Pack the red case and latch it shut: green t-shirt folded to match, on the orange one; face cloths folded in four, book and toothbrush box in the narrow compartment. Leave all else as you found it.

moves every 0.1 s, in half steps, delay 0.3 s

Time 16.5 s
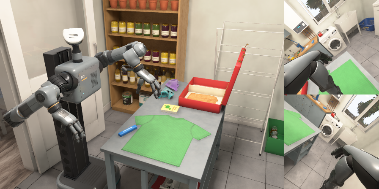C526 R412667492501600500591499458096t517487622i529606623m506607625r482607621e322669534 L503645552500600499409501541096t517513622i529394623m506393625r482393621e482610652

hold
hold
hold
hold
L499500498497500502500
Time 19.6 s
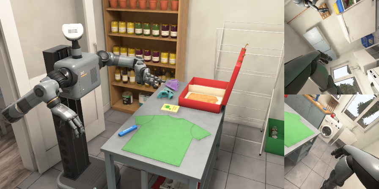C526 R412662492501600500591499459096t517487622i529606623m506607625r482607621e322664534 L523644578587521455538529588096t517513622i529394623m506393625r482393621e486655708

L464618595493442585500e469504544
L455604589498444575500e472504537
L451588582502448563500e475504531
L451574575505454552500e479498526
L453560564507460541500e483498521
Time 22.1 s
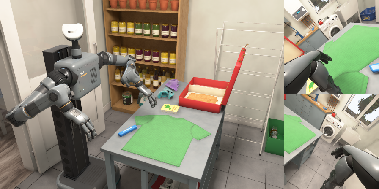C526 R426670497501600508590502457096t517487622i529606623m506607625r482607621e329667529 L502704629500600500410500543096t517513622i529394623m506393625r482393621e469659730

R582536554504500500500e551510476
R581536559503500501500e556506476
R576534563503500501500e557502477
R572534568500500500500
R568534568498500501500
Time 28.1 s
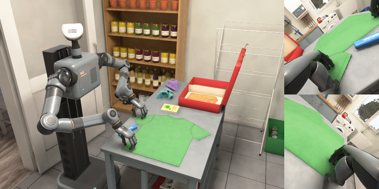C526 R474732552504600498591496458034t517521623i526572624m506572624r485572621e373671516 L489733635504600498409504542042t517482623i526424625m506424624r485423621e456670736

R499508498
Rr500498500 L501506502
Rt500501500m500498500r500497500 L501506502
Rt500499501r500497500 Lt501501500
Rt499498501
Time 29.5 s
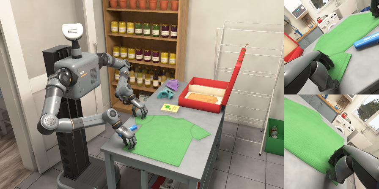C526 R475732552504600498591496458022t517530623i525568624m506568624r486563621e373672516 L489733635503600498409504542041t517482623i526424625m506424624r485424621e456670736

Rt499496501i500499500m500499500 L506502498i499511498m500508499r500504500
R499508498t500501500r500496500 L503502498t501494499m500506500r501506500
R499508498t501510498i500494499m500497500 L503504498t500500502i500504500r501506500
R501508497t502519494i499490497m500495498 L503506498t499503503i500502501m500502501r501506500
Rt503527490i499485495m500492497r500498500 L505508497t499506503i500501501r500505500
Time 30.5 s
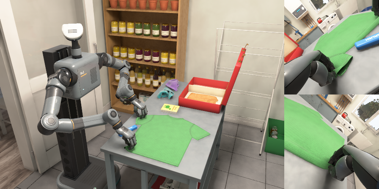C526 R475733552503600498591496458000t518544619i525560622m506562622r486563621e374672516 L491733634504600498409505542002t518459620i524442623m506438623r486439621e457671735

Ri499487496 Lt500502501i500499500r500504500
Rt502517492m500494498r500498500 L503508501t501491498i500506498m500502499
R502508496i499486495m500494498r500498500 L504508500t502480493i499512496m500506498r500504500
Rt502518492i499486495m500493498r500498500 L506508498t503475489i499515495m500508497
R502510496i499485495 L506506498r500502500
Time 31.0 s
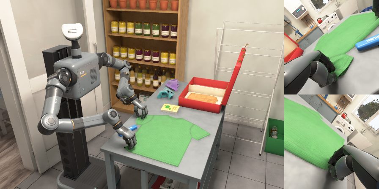C526 R475732552504600498591496458000t518544619i525560623m506560623r486559621e374672516 L492733634504600498409505542010t517465622i525439624m506438624r486439621e457671734

Rt502519491r500499500 Lt503481491i499513495m500505499r500502500
R501508497r500499500 L504506500t504481491r500502500
Rt502520490i499485494m500493497r500498500 Lt504480491i499514495
Lm500505498r500502500
Ri499485494 L503508501t504479490i499515494
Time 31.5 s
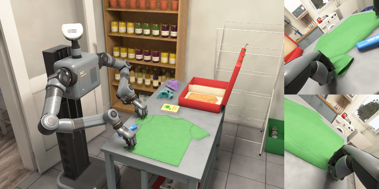C526 R476732552504600498591495458000t518544620i525559624m506559624r487556621e374672516 L493733634504600498409504542000t516456620i524443623m506443622r487444621e458671734

Lm500506498r500502500
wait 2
R503504498t503521490 L504498500502500503500i499516494
R503500498502500506500 L504486500
R505498497503500508500i499484494 L508478497502500503500t504478489m500506497
R505494497504502507500 L507476496502500503500m500507497r500501500
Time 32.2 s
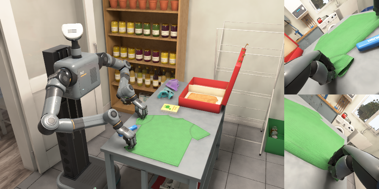C526 R476732552504600498591496458000t518544620i525559624m506558624r487555621e374672516 L493733634504600498409505542000t516456621i524443624m506444623r487447621e458671734

R505492497504502507500m500492497 L508474495503500505500
R505490497503500508500t503521490r500499500 L511474495503500505500i499516493
R507490496503500508500i499483493 L511476495503500505500
R508490497503500508500 L513476494503500505500
R508492497504500509500t503522489 L515476493503500505500
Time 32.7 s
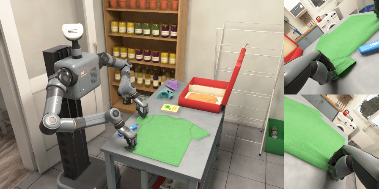C526 R477731551498600501590502457000t518544621i525559624m506558624r487555621e376671516 L495728633500600500409500542000t516456621i524444624m506444623r487447621e460669733

R507490496505500508500 L515476493503500505500
R507490496507500510500 L516476492504500507500
R508490495505500511500 L520476490504500507500
R511492495505500511500 L525476486503502508500
R511492495506500513500 L531478485504500509500
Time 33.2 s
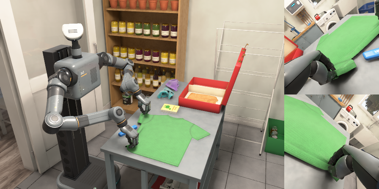C526 R478729550491599504590510458000t518545621i525559624m506558624r487554621e380669515 L498722631495600502409495542000t516456621i524444624m506444623r487448621e465666731

R513492494507500515500 L535478484505500508500
R515492493508500516500 L539478482505500508500e531488470
R515492493508502516500 L542478480505500511500
R516492492508500516500 L545478478505500511500
R516494492508500516500 L547478477505500511500
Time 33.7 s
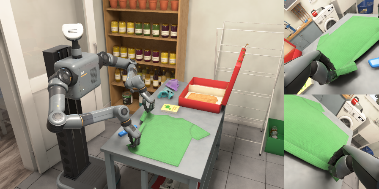C526 R481726549479597509588523459000t517545621i525559624m506558624r487554621e386667515 L505715628487599506410486542000t516456621i524444624m506444623r487448621e471665725

R516494492508500516500 L545480478507500510500
R509496496505500511500 L529486486504500507500
hold
hold
hold
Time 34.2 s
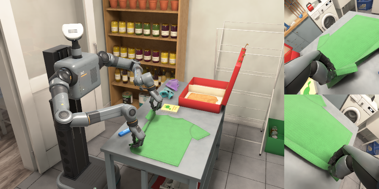C526 R484725548464592517583540461000t517545621i525559624m506558624r487554621e395666517 L517709623477597511412474541000t516456621i524444624m506444623r487448621e479663715

hold
hold
hold
hold
L500500500
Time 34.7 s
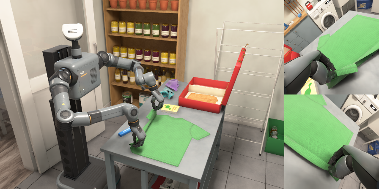C526 R485724547463591517582541461000t517545621i525559624m506558624r487554621e396665517 L518709622476596511413473541000t516456621i524444624m506444623r487448621e480662714

hold
hold
hold
hold
hold
R505500497504500507500 L513500494503500505500
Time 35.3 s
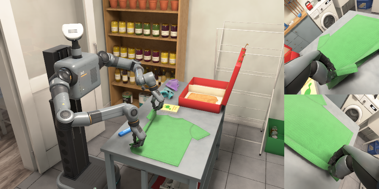C526 R485724547463591517582541461000t517545621i525559624m506558624r487554621e396665517 L518709622476596512413473541000t516456621i524444624m506444623r487448621e480662714

R511500495507500515500 L527502487504500509500
R516502492508500516500 L534504483505500511500
R515502493508500516500 L534508483505500511500
R513500494508500516500 L531506485505500511500
R511500495507500515500 L529506486504500509500
R511502495507500515500m500492496 L529508486505500508500
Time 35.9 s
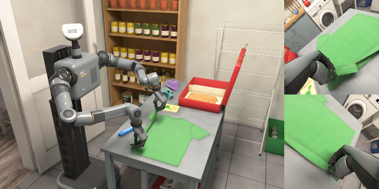C526 R487724547455587521579549463000t517545621i525559624m506558624r487554621e401665519 L522709620470594514414467540000t516456621i524444624m506444623r487448621e483662708

R511502495507500515500 L529510486505500508500
R509502496506500513500 L527510487504500509500
R509500496506500513500 L526510488504500509500
R508502495506500513500 L523512488505500508500
R509502496508500512500 L525514486504500507500
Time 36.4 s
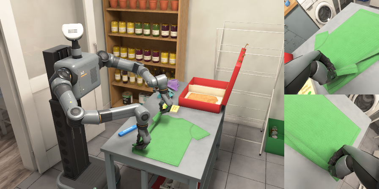C526 R489724545443578527571563467000t517545621i525559624m506558624r487554621e409665523 L530711616461590518418457538000t516456621i524444624m506444623r487448621e487662698

R509506496507500510500 L526518488504500507500
R509506496505500511500 L524520489504500507500
R507508496505500511500 L521522489503500508500
R507506496505500511500 L520524490503500508500
R507508496505500511500 L521528491504500507500
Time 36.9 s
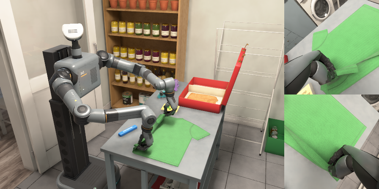C526 R492725544435569531563572471000t517545621i525559624m506558624r487554621e417664528 L537715613453586522422449536000t516456621i524444624m506444623r487448621e489662687

R508510497504498509500 L520530490504500507500
R508512497504498509500 L520532490504500507500
R506510498505500508500 L518528491503500505500
R502506499 L511518495502500503500
R500502500
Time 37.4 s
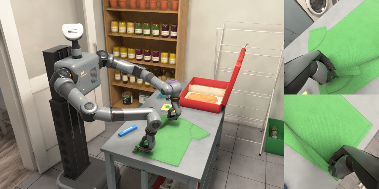C526 R494727543428561534555579474000t517545621i525559624m506558624r487554621e425663534 L542722611447581525427441534000t516456621i524444624m506444623r487448621e489661674

hold
hold
hold
hold
hold
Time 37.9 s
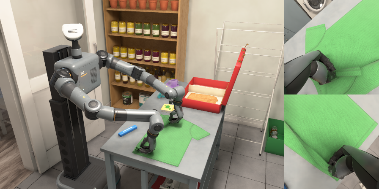C526 R494728543426557535552582476000t517545621i525559624m506558624r487554621e429663538 L544726609444579526429438533000t516456621i524444624m506444623r487448621e488660666

Rt503520490m500492497 L500502500t504479490
R500500500498500501500t502512495i499488496m500495498r500502500 Lt503488495i499510496m500503499r500498500
Rt500498501i500496499m500499500r500505500 L500504500t502502501i500501499m500499500r499494500
R500498500499500498500t500489502i500501500m500502500r499507500 L500504500499502498500t501510503i500497501m500497501r499493500
Rt500486502i500504500m500505500r499507500 Lt501514503i501494501m500494501r499492500
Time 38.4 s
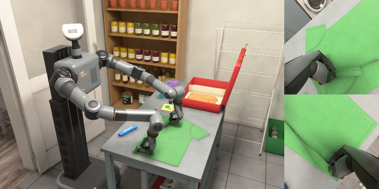C526 R494728543426557535552582476000t517545621i525559624m506558624r487554621e428663538 L544726610444579526429438533000t516456621i524444624m506444624r487448621e488661666

R499500498499500498500t500488502i500503500m500503500r500503500 L500502500499500498500i500495501m500496501r500496500
R502500499499500498500t500492501i500505500m500505500r500505500 Lt500508500i501494500m500494500r499494500
R502500499499500498500t500497500r500503500 L501502502499500498500t500501500i500499500m500499500r500499500
R502500499498500497500t500497500i500505500m500508500r500505500 L501502502498500497500t500504500i500495500m500495500r500495500
R502500499498500497500i500503500m500507501 L502500499t500502500i500498500m500498500r500498500
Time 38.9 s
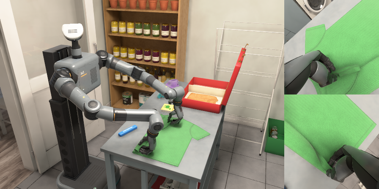C526 R494728543426558534553581475014t517531623i525561624m506561624r486562621e428663538 L544727609445580526428439534014t517469624i525438625m506439625r486439621e488661667

R503500498498500497500t500497500i500504500m500509501r500504500 L505498497497500495500t500504500i500495500m500495500r500495500
R507500496498500494500t500497500m500509502 L508498495497500492500t500501500i500499500m500499500r500498500
R512500492496500491500t500497500i500503500m500510502r500503500 L513500494496500491500t500503500i500497500m500497500r500496500
R518500491494500487500t500497500i500502500m500511502e492492488 L516498492495500489500r500498500
R520500490493500485500i500502500m500510501r500502500 L520498490493500485500t500504500i500497500m500497500r500497500
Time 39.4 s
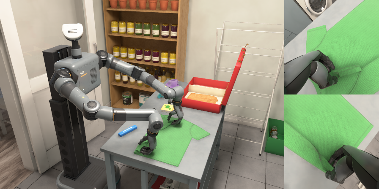C526 R495728543428561533555579474023t517527623i525567624m506566623r486568621e427663537 L545727609448582524426443535023t517473624i525433625m506433625r486433621e488662669

R521500489492500484500t500497500i500503500m500510501r500502500 L521498489493500485500t500502500r500499500
R521500489492500484500m500508501r500502500 L520498490493500485500t500503500i500497500m500497500r500497500
R521498489492500484500 L518498491493500485500i500498500m500498500r500499500e502498518
R520496490492500484500m500504501 L515498493491500487500t500502500i500498500m500498500r500498500
R520494490492500484500m500501500 L513494494491500487500t500502500
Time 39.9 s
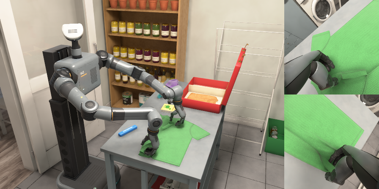C526 R501727540437572529565569469034t517523623i526571624m506575625r485571621e425661534 L551727607458589520420454538030t517476624i526430625m506430625r485430621e488662671

R518490491492500481500m500498500 L510490493494500487500m500499500
R518484491492500481500m500495499 L510486493494500487500i500499500m500499500r500499500
R518482491491500482500m500495499 L509486496494500487500t500501500r500499500
R518482491490500480500t500501500m500499499r500498500 L509484496494500487500t500501500i500499500m500499500r500499500
R517480494491500479500t500499500m500498500r500501500 L509480496492500488500r500499500
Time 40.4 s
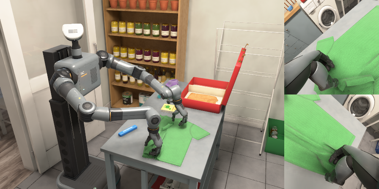C526 R506726537450583523575555465037t517522623i526572624m506577625r485572621e422662531 L555725605470594514415467540035t517479624i526428625m506427625r485427621e489663675

R518476491491500479500 L509476496492500488500t500501500i500499500m500499500r500499500
R518472491490500480500t500499500 L507474496494500487500t500501500
R518470491489500479500 L507472496494500487500t500502500i500499500m500499500r500499500
R519470492490500478500 L507470496495500489500t500501500
R518468491490500478500 L508468497493500490500t500501500i500499500m500499500r500499500
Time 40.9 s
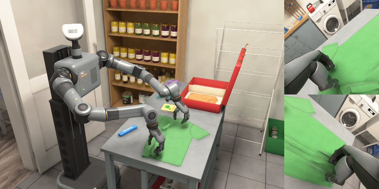C526 R512720535466593516584538461035t517521623i526572624m506573625r485573621e417661526 L558720603482598508412480542037t517480624i526426625m506426625r485426621e489663680

R518466491488500477500 L508466497492498488500
R518464491486500475500 L505466497494500487500t500501500i500499500m500499500r500499500
R517464494488500474500 L503464498494500487500
R516466492490500478500e482492488 L503466498494500487500
R511478495493500485500 L502480499
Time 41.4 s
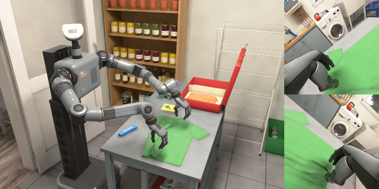C526 R518712532486599505589515458035t517521623i526572624m506572625r485573621e413660523 L560712602493600503410492542040t517481624i526425625m506425625r485425621e489662685

hold
R500502500 L500500500
hold
hold
hold
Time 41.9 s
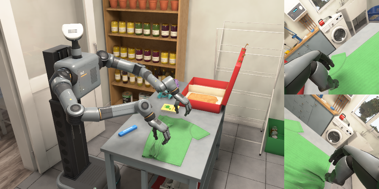C526 R521706531500600499590500457035t517521623i526572624m506572625r485573621e410659520 L561706602500600500410500543041t516482624i526424625m506424625r485424621e489662688

L498498501
hold
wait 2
R475508509501500502500
R450516518502500503500 L500498500
R439518520502500503500
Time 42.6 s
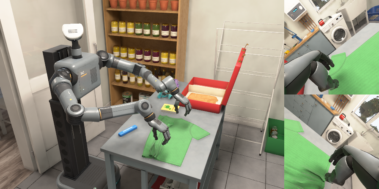C526 R521706531500600499590500457035t517521623i526572624m506572625r485573621e410659520 L561706602500600500410500543041t516482624i526424625m506424625r485424621e489662688

R444518520502500503500
R450522518502500503500
R456524517502500503500
R462524515502500503500
R465524513502500503500
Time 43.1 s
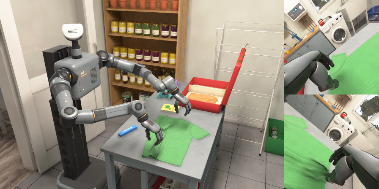C526 R510710535498600501590502457035t517521623i526572624m506572625r485573621e401661517 L561706602500600500410500543041t516482624i526424625m506424625r485424621e489661688

R472526511
R477528508
R481528508
R485528507e490504499
R490530507
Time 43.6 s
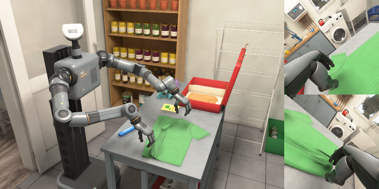C526 R500717538496600502590505457035t517521623i526572624m506572625r485573621e393664515 L561706602500600500410500543041t516482624i526424625m506424625r485424621e489661688

R492532505
R493534504
R496532500
R496520500
R498508501
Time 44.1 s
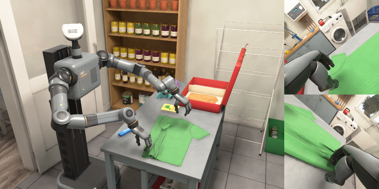C526 R496725540495600502590505458035t517521623i526572624m506572625r485573621e391666516 L561706602500600500410500543041t516482624i526424625m506424625r485424621e489661688

hold
hold
hold
R500504500
R500508500
R498508501
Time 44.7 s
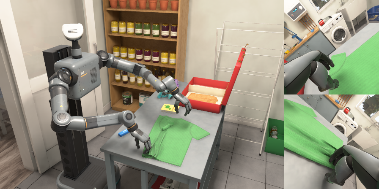C526 R495729540495600502590505457035t517521623i526572624m506572625r485573621e390668517 L561706602500600500410500543041t516482624i526424625m506424625r485424621e489661688

R500504500
R500504500m500501500
hold
R498504501
Ri500501500
